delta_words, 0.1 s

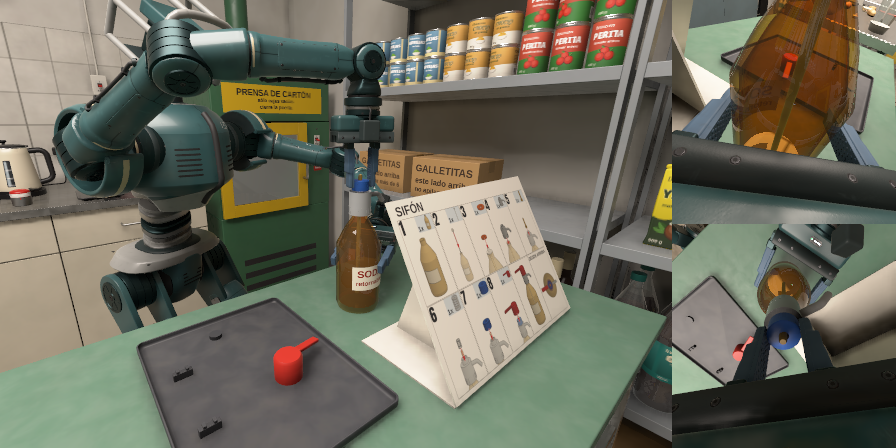R 49 113 658, 0 100 0, 95 0 31, 33. L 47 284 654, -40 25 -88, -91 1 41, 92. Base. Camera 382, 0 29 96, 100 -1 0

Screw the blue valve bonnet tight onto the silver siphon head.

R left 1 down 1 cw 27 close 32 L right 0 tipaway 0 close 10 B500500500
